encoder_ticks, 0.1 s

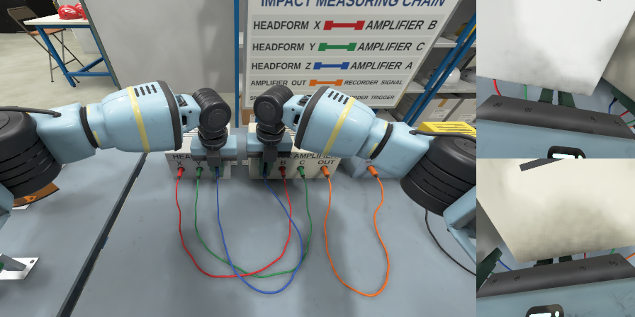R joints 113 16 -83 72 83 -92 54, 594 -77 56, -1 1 -100, 2 -100 -1, 11. L joints 122 15 -97 77 89 -82 62, 588 59 57, 7 0 -100, 0 -100 0, 11. Torso joints 362. Base. Head 0 44. Camera 211 0 468, 73 0 -69, 0 -100 0
3335,2228,1099,2865,2989,999,2663,11,3432,2222,942,2921,3065,1116,2751,11,362,0,0,2048,2048,2543

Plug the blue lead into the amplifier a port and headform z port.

3334,2234,1100,2876,2986,1003,2665,0,3432,2226,941,2930,3059,1121,2756,0,362,0,0,2048,2048,2543
